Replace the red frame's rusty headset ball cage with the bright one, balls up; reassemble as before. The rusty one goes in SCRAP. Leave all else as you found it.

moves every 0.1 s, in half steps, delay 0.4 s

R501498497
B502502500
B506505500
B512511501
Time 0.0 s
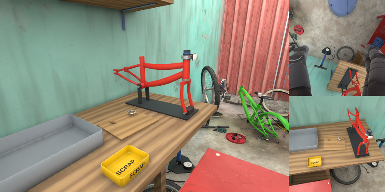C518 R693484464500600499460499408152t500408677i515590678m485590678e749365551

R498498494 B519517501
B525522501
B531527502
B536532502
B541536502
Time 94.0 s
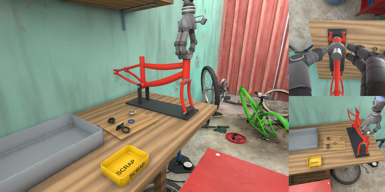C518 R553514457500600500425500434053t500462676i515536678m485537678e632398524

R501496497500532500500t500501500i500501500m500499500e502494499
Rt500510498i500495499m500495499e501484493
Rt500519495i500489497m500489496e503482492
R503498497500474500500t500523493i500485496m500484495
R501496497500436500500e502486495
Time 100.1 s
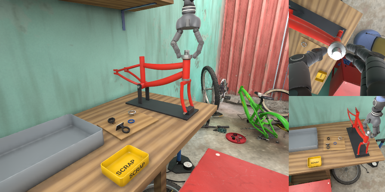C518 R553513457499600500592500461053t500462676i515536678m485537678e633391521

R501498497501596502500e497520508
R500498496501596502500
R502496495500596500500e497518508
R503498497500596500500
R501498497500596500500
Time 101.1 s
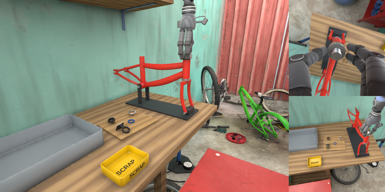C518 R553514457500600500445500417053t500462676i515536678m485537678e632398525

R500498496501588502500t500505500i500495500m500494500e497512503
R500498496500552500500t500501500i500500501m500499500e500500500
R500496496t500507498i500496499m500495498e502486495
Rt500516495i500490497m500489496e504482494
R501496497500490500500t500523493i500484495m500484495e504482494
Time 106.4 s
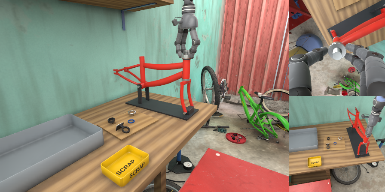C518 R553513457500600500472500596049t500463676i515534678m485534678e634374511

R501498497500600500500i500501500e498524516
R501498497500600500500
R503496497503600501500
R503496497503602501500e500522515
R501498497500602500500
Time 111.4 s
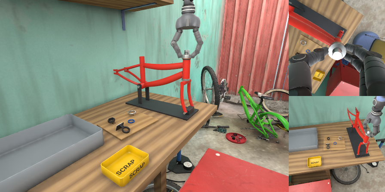C518 R553513457500600500599500483041t500467676i515530678m485530678e633382516

R503494497502400499500
R503494497502398499500e499480483
R503494497500400500500
R503494497499400498500e499480483
R501496497499400498500
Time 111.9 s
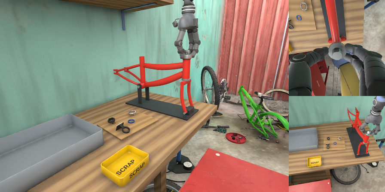C518 R553513457500600500573500569041t500467676i515530678m485530678e634376512

R501496497500398500500e498478479
R501496497500404500500
R501496497500436500500
R502496499
hold
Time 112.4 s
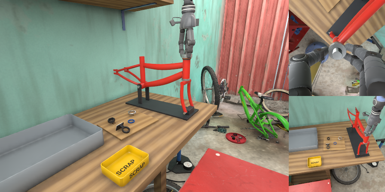C518 R553513457500600500489500599041t500467676i515531678m485530678e634370507

hold
R500486496e502506506
R500476496e507508512
R503470497e509510516
R503470497e510510518
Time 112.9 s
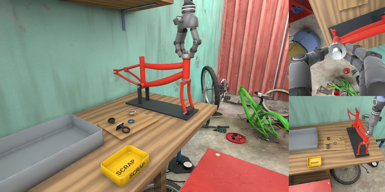C518 R553513457500600500453500588041t500467676i515530678m485530678e634367504

R501472497e507512517
R500472496e506512515
R500470496e506512515
R501472497e506512513
R501482497e502510510
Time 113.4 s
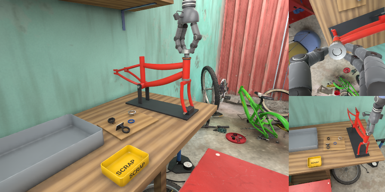C518 R553507457500600500453500588041t500467676i515531678m485530678e637368507

hold
hold
hold
R490484487502504499500e489514505
R477472471500512500500e473524503
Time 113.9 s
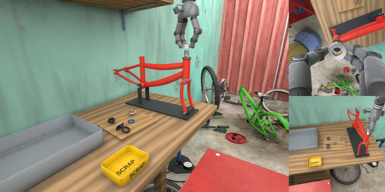C518 R553501457500600500453500588041t500467676i515531678m485530678e639370510

R451484447500524500500e444526481
R429504426500534500500e417524453
R414516411502540499500e401526438
R411518410501542502500e402530434
R413532420501544502500e407540440
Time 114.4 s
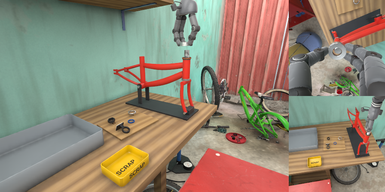C518 R549498454500600499459501591041t500467676i515531678m485530678e636372510

R416550432499546503500e409556446
R424576455499546503500
R430596474500546504500i500483495m500484496
R435606487502544504500
R437608490501544502500
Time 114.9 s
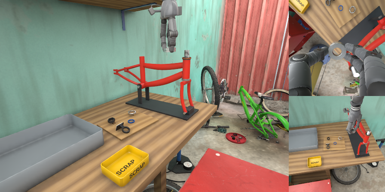C518 R526505433502600500496500600041t500467676i515531678m485530678e611378494

R437608490501544502500
R440606491502542504500
R440608491502544504500e449598468
R440610493500542504500e453598466
R447612493502538504500
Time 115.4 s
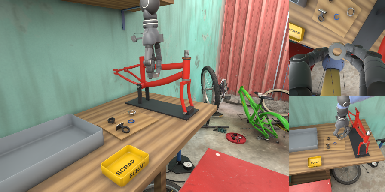C518 R507531427502600500537500593041t500467676i515531678m485530678e591400484

R456614495502532504500
R475614498502518504500
R492604501
R501582502
R503556501
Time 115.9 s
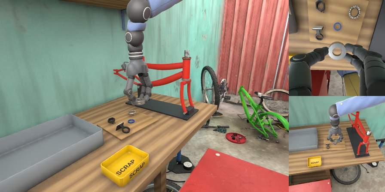C518 R491561425502600500569499573041t500467676i515530678m485530678e577425475

R503528501
R502506499
hold
hold
hold
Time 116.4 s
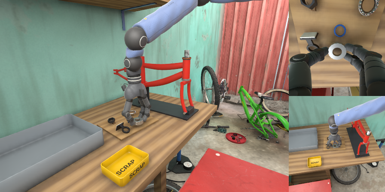C518 R489584425501600500572499569041t500467676i515531678m485530678e573443470

hold
R502498499
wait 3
R502498499
R502502499
R501504497
R501504497
R501504497
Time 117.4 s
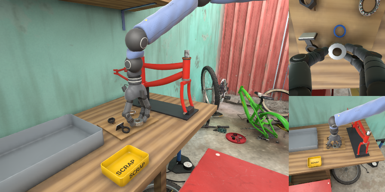C518 R489584425500600500572500569041t500467676i515531678m485530678e573444471

R501504497
R501504497
R502502499
R501496497
hold
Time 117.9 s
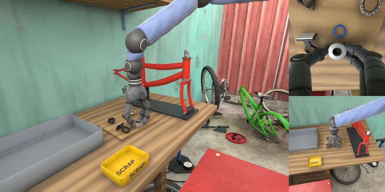C518 R489586425500600500572500570041t500467676i515531678m485530678e573445471

hold
R502498499
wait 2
Rt500513497i500489497m500490498
R501496497t500502500i500498500m500498500
Rt500499500i500501500m500501500
Rt500498500i500503500m500502500
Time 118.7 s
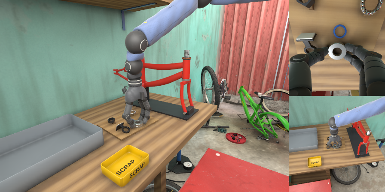C518 R489586425500600500572500569041t500467676i515530678m485530678e573446470

Rt500497500i500504500m500504500
Rt500496500i500505500m500506500
Ri500504500m500506500
Rt500499500m500503500
hold
hold
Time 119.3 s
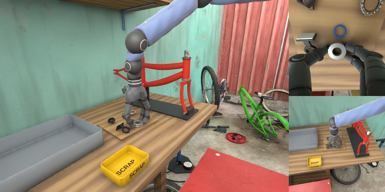C518 R489586425500600500572500569047t500464677i515534678m485533678e573446470

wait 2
R502470499t500499500i500501500
R504440500500504500500
R515414500500524500500
R530406500500546500500
R541396504500566500500
R548394505500578500500
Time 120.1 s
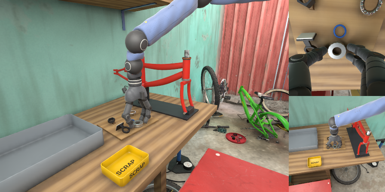C518 R489584425500600500572500569054t500461677i515537678m485538678e573444471

R550390505499584498500e536462552
R552392504499586498500e536460548
R552392504499586498500
R552392504499586498500e534460538
R550392505501584497500e535422520
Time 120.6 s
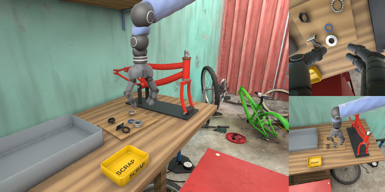C518 R497559426499600500595501531055t500461677i515538678m485538678e581432484

R550394505501582497500e538398508
R551394502499582498500e539422514
R554392505499586498500e542446526
R557404517499586498500e551428522
R560418528499584498500e565394509
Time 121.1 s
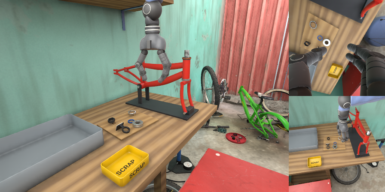C518 R510531428499600500589501455055t500460677i515538678m485538678e591418495

R569438544499584498500e577398517
R576454561499586498500e584424533
R582472574499586498500e583472560
R584482579499584498500e583502575
R579486577499580498500e583500566
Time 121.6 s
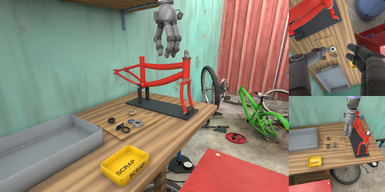C518 R523508431499600500540501409055t500460677i515538678m485538678e606394500

R571490569499574498500e580484548
R551506543501552497500e548496531
R528522519501526497500e518514521
R508522503
R502508499502502499500
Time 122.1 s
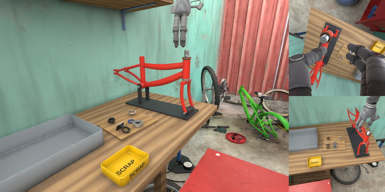C518 R546499451499600500458499409055t500460677i515538678m485538678e630384515

hold
hold
hold
hold
hold
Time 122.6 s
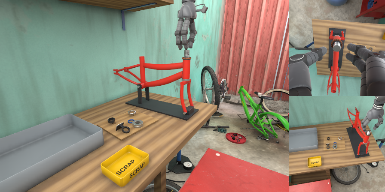C518 R553502458500600500436500423055t500460677i515538678m485538678e636384519

R498498496
R500496496
hold
hold
hold
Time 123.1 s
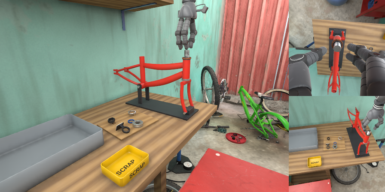C518 R553502458500600500436500423055t500460677i515538678m485538678e636384519

R501512497
R501528497
R501536497
R504534498
R504532498
R504530498e492520508
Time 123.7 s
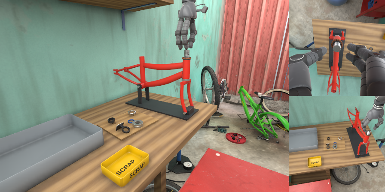C518 R553503457500600500436500423055t500460677i515538678m485538678e636385519

R503530497e492518506
R501526497t500504500i500496500m500495500e494516507
R501516497t500512500i500488500m500487500
Rt500512500i500488500
Rt500502499i500498499m500498499
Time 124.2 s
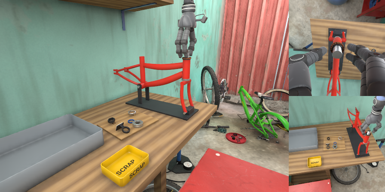C518 R553513458500600500436500423055t500460677i515538678m485538678e633390521

Rt500505499i500497499m500496499
Rt500509497i500494498m500493497
Rt500509498m500493498
Rm500492498
R501494497t500508498i500494499
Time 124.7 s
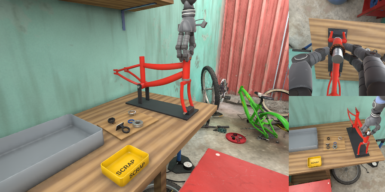C518 R553517458500600500436500423038t500469677i515529678m485529679e632392521

R501478497
R501460497
R502450495
R500448496t500509497i500494498
R501452497i500493498e514478496
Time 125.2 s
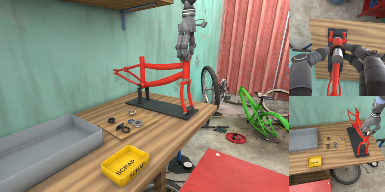C518 R553517458500600500436500423035t500470676i515528678m485528678e632392521

R501456497m500492498e514480496
R501472497e508488499
R501490497t500510497
hold
Ri500492498m500491498
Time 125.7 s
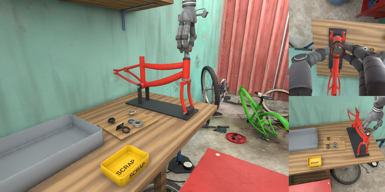C518 R554505458500600500436500423035t500471676i515528678m485528678e636386520

R499494494
R490482482
R478474464t500511497
R454486435e446492456
R434504407e415500434
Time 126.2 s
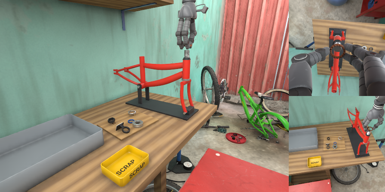C518 R553502458500600500436500423035t500471676i515528678m485528678e636384520

R421516393e401508423
R419520389e402516420
R425530391e407524420
R430542393e409534420
R434556398e412544423
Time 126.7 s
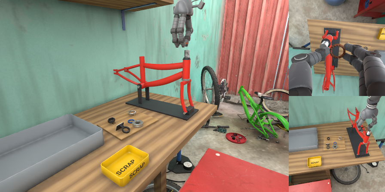C518 R544500446500600500436501423035t500471676i515528678m485528678e625382510

R435568400e414552422
R437574401e419558419
R438576402e425562417
R440576402e429568415
R440576402e433568411
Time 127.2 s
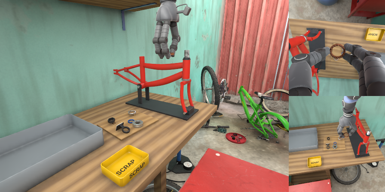C518 R523510418501600501436501423035t500471676i515528678m485528678e599388486

R438576402e439568404
R439576404e446568401
R440574406e452574399
R439576404e456580393
R439578404e462584386
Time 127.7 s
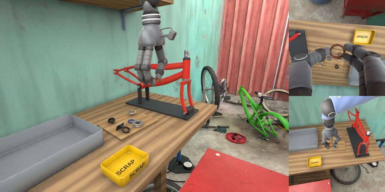C518 R506530392502600500436501423035t500471676i515528678m485528678e578404462

R441580408e470584385
R454590428500500504500e478588403
R468596451
R483586477e489594465
R496564495e493576494
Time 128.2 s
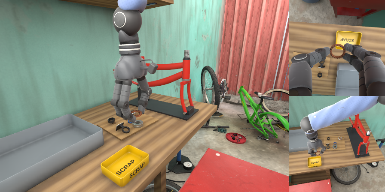C518 R489551367502600500436501423035t500471676i515528678m485528678e565423433

R501534506
hold
R502496504
hold
hold
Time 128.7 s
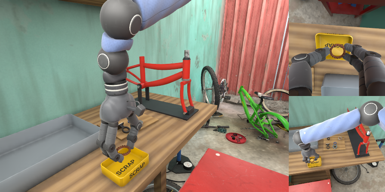C518 R481572355501600500436501423035t500471676i515528678m485528678e561444416

R502498499
R503498501
R503498503
hold
hold
hold
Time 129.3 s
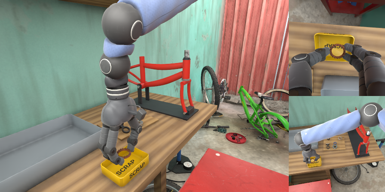C518 R481575356500600500436500423035t500471676i515528678m485528678e561445417

R503512503e497530503
R503528507e499552507
R503540512
R502538510
R502532510
R503526507t500508498i500493498m500493498
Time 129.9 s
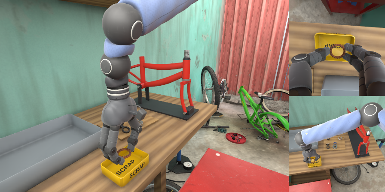C518 R482576356500600500436500423035t500471676i515528678m485528678e561447418

R502514506t500503499i500498499m500498499
Rt500499500i500501500m500501500
Rt500498500i500502500m500502500
Rt500497500i500503500m500503500
hold
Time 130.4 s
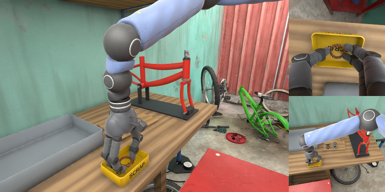C518 R482586359500600500436500423035t500471676i515528678m485528678e561456420

hold
Rm500502500
hold
Rt500499500m500501500
hold
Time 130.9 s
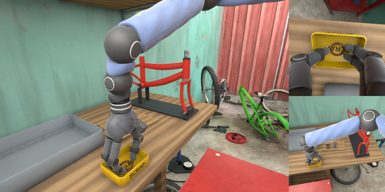C518 R482587360500600500436500423041t500467676i515531678m485531678e561456420

hold
R502470499
R503442501t500495500i500505500m500504500
R501414517i500506500m500506500e501442522
R501408539t500495500m500505500
R500430576500502500500
R502468610499504498500
R500492631499506498500e514490594
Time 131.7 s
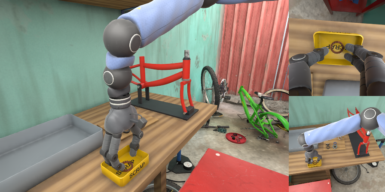C518 R482581360500600500436500423046t500465676i515533678m485533678e561453422

R500500631e516494587
R501500628502504499500e518500582
R500500626502504499500e520500576
R500502626500504500500e522500571
R498498627500504500500e522498567
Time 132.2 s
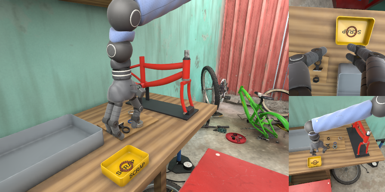C518 R482568382500600500434500425055t500460676i515538678m485538678e564441441

R500500626500506500500
R499500624
R502504626502504499500
R500502626502504499500e520506546
R500508616502504499500e515512535
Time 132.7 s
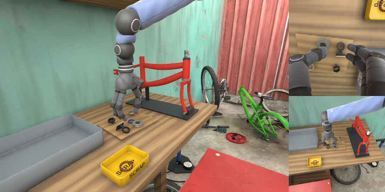C518 R482569416500600500431500427055t500460676i515538678m485538678e571439464

R499518603500504500500e512520528
R500536561
R501542522
R502528499
R502508495
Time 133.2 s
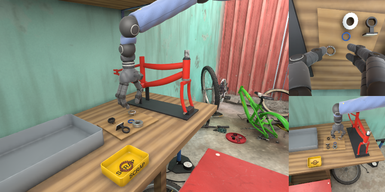C518 R481570450500600500429500430055t500460676i515538678m485538678e578439480

hold
hold
hold
hold
R500496496
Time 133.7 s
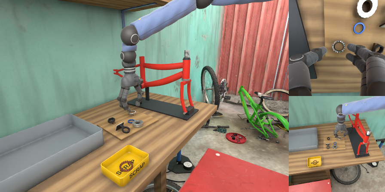C518 R481578459500600500428500431055t500460676i515538678m485538678e578444482

R500496496
R500496496
hold
hold
hold
